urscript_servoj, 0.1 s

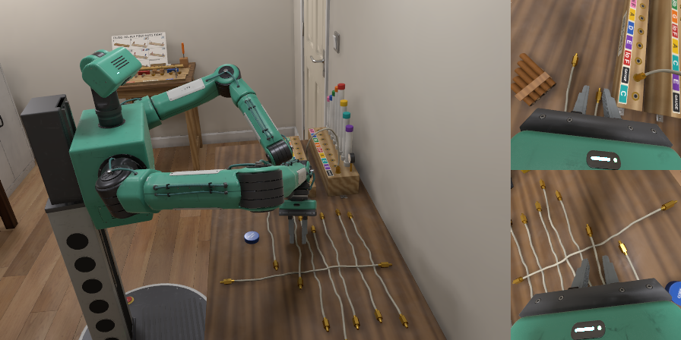R joints 104 35 -121 101 92 -99 -2, 548 -285 87, -18 -52 -84, -91 41 -6, 26. L joints 106 6 -121 90 90 -94 -17, 598 80 95, 16 57 -80, 99 -14 9, 26. Torso joints 527. Base. Camera 234 -1280 921, 17 86 -49, 97 -23 -6
servoj([1.8216, 0.6102, -2.1059, 1.7652, 1.6131, -1.7223, -0.0386]) # right
rq_move(194) # right
servoj([1.8464, 0.1011, -2.1187, 1.5688, 1.5751, -1.6380, -0.2998]) # left
rq_move(194) # left
set_torso([0.527])
set_base([0.000, 0.000, 0.0000])

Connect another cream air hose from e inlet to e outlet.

servoj([1.8117, 0.6428, -2.1745, 1.7652, 1.5643, -1.7617, -0.1589]) # right
servoj([1.7893, 0.0049, -2.1462, 1.4351, 1.5846, -1.6781, -0.3944]) # left
set_base([0.000, 0.000, -0.0001])
